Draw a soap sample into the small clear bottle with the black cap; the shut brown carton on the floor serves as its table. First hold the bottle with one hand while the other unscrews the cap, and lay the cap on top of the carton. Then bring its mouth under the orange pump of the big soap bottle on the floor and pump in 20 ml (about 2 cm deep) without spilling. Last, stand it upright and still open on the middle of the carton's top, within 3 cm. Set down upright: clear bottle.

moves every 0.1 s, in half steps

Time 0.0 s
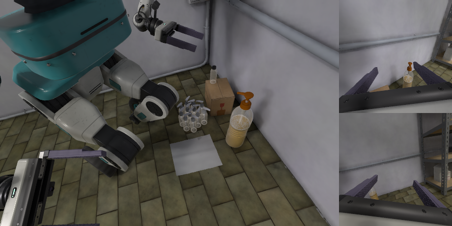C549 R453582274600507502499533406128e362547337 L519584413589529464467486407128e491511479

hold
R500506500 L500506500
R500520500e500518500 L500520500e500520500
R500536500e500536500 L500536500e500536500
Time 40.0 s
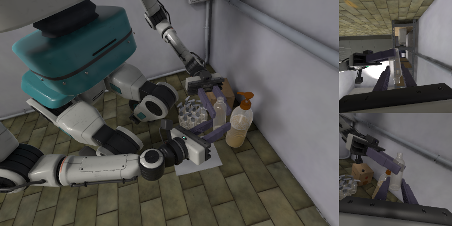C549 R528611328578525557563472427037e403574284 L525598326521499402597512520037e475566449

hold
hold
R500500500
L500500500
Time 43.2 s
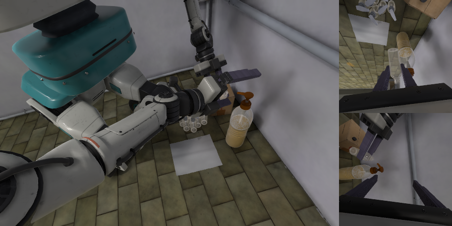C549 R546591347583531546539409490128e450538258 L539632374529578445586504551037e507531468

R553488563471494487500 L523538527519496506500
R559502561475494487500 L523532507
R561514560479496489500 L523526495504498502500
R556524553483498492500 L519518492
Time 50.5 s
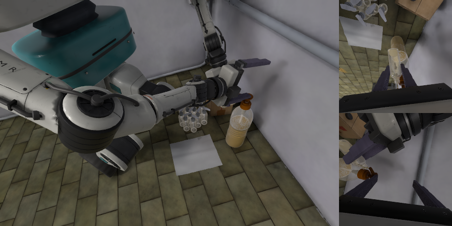C549 R565603366586529543526404513127e463546289 L550639372528583451585502552037e514534460

R493544493
R493542493
R495536493
R495528493
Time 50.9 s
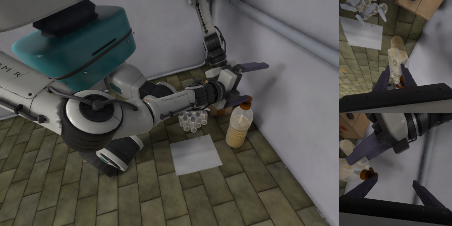C549 R565605365586528543525404513126e461549291 L550639372528583451585502552037e514535460

R496512496
R498492498e516476486
R502480500
R502478502
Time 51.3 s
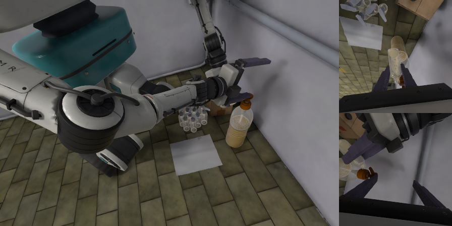C549 R565601366585530542527405513128e463545288 L550639372527583451585502552037e514535460

R502486500
hold
R498510500
R496524498
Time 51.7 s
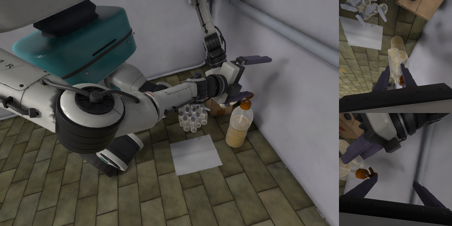C549 R565600366585530542527405514127e464544288 L550639372528583451585502552037e514535460

R495536495
R495542493
R495544493
R493544493
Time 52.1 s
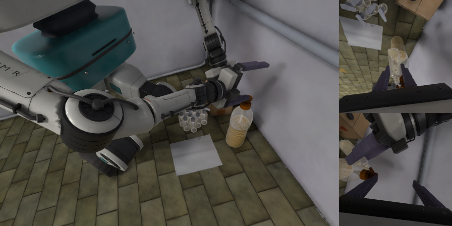C549 R565605366586529543526404513127e461548290 L550639372528583451585502552037e514535460

R493536493
R495528493
R496512496
R500492498
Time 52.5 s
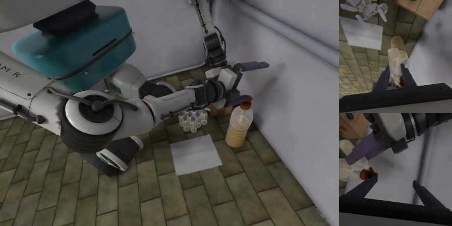C549 R565604366586529543526404513127e461549290 L550639372528583451585502552037e514535460

R502480500
R502476502
R502484500
hold
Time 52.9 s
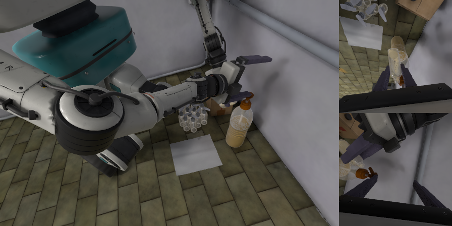C549 R565600366585531542528405514128e464544287 L550639372527583451585503552037e514535460

hold
hold
R494492497e505486491 L494500503
R483484494 L487500509
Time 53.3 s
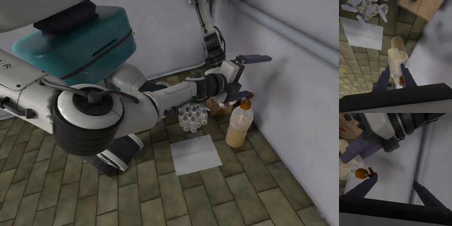C549 R565598365585531542527405514128e464543287 L549639373527583451585503552037e514534460

R470474484 L478498518500498498500
R454470476 L473498527498494498500
R444466465 L480498536497488494500
R432468460 L489502541495484491500
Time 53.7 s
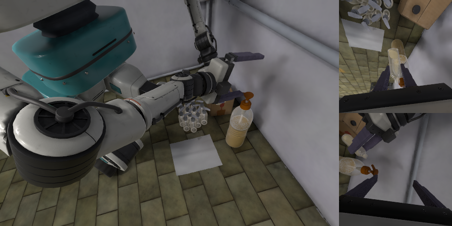C549 R553592359585531542528405514128e462538275 L544638379533581452582501558037e508534465

R427474455 L505504545495478487500e451512526
R427480451 L518504548494472483500e443520523
R427482449 L524504553494468483500
R425482451e453482438 L526506555492468483500
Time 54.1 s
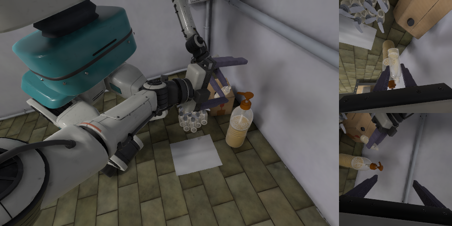C549 R537587348585531542528405514128e454534259 L548639390551575457568496574037e496538471

R432484458 L526506553492468481500
R444486463 L524506555494468481500
R461492473 L524504555494468483500
R476494483 L523504557494468483500e425540487
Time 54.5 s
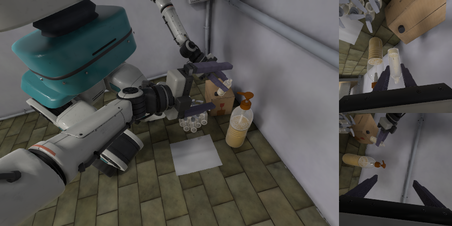C549 R526584341585531542528405514128e445531250 L554640402569565468547493588037e478545471

R489498493 L523506557494468481500e428540479
L522504555494468481500
L522504555494468483500
L519504557492468483500
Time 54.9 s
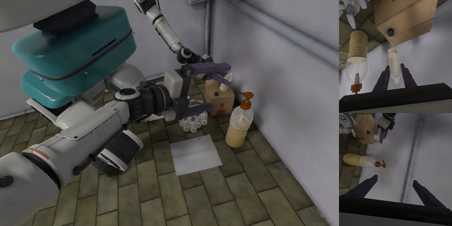C549 R525584341585531542527405514128e444531249 L558641413582555482527492596037e464554466

L519504557492468483500
L519504557494468483500
L519504557494468483500
L518506554494470485500
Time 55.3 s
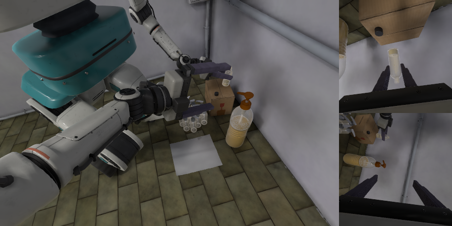C549 R525584341585531542527405514128e444531249 L563642428591542502499497600037e458561458

L515512546495474487500
L512520536495480489500
L505530523497488494500
L503536512498494498500
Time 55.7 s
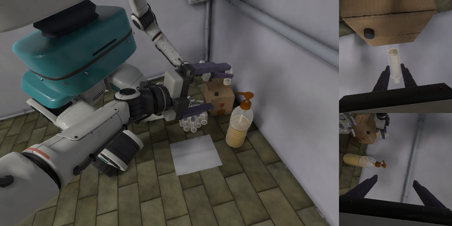C549 R525584341585531542528405514128e444531249 L565648434593535512487500599037e460566451

L500538504
L500534500
L500526500
L500516500
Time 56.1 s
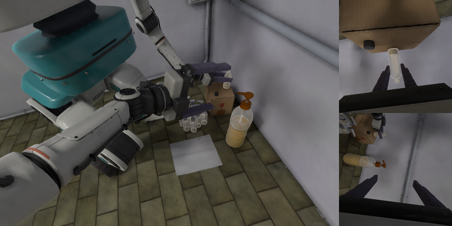C549 R525584341585531542527405514128e444531249 L565654435593535513486500599037e464569447

L500508500
L498504500500500500500
hold
L500504500
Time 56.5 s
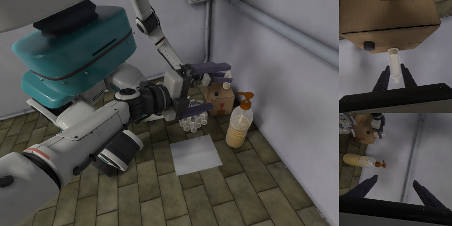C549 R525584341585531542527405514128e444531249 L565654435593535513486500599037e465569446

hold
L496498500
L490490499
L478484499
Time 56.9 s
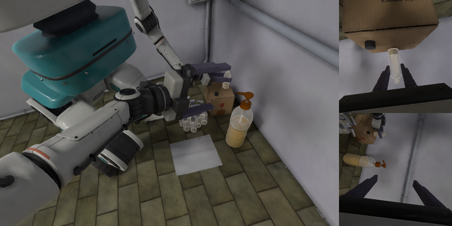C549 R525584341585531542527405514128e444531249 L563653434593535513486500599037e463568447

L464488500
L460500499
L466508498
L478512499
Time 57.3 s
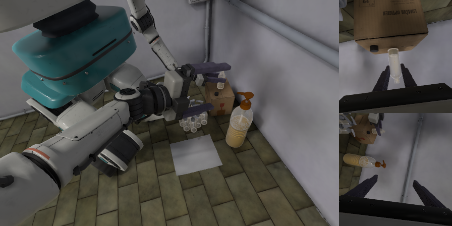C549 R525584341585531542527405514128e444531249 L555653434593535513486500599037e458567449

L490512501
hold
hold
L500502498500500500529
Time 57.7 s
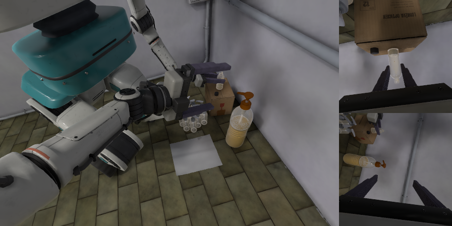C549 R525584341585531542527405514128e444531249 L555654434593535513486500599037e458567448

hold
hold
hold
hold
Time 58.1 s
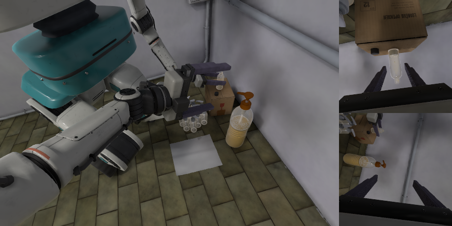C549 R525584341585531542527405514128e444531249 L555654434593535513486500599066e458567448

hold
L498498500
L492492499
L484482500
